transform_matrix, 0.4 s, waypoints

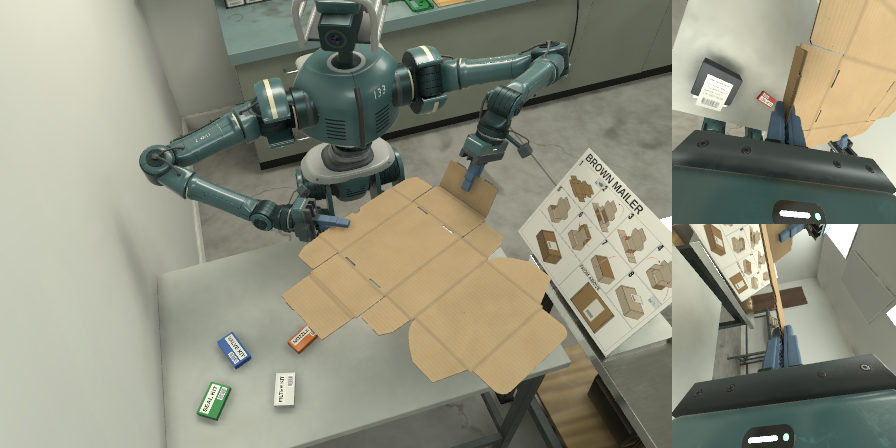R 420 -122 333, 52 85 9, -10 -4 99, 3. L 430 181 377, 20 -38 -90, 36 -83 43, 2. Base. Camera 1217 -278 1284, -64 11 -76, 25 96 -8
right matrix: -0.847 -0.100 0.522 0.420 0.528 -0.044 0.848 -0.122 -0.062 0.994 0.090 0.333; gripper: 0.003
left matrix: 0.912 0.361 0.197 0.430 0.410 -0.829 -0.379 0.181 0.026 0.426 -0.904 0.377; gripper: 0.002
base: 0.000 0.000 0.000

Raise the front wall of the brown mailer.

right matrix: -0.846 -0.105 0.523 0.420 0.530 -0.055 0.846 -0.122 -0.060 0.993 0.102 0.333; gripper: 0.000
left matrix: 0.914 0.287 0.287 0.426 0.405 -0.690 -0.600 0.190 0.025 0.665 -0.747 0.369; gripper: 0.000
